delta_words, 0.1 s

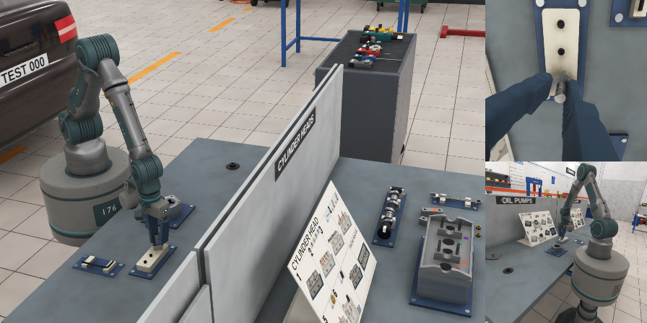R -315 1016 1438, -1 100 0, -79 0 62, 20. Base. Camera 1076, -2 46 89, 100 4 0

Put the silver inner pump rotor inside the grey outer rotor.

R down 2 near 1 tipaway 0 B500500500
